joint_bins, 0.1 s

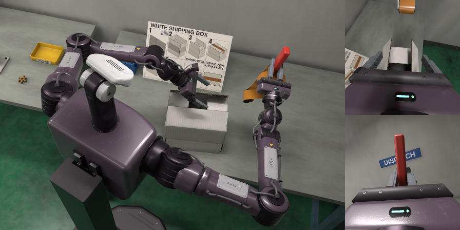R joints 54 79 -71 105 33 2 91, 645 -314 553, 88 36 32, 43 -88 -19, 22. L joints 74 31 -83 102 -40 -14 -97, 530 -105 333, 34 -69 -64, -90 -44 0, 110. Torso joints 931. Base. Camera -365 -473 1639, 47 27 -84, 54 -84 3

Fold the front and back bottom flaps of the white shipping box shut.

128 128 128 128 128 128 128 0 128 127 128 128 128 128 128 255 128 128 128 128
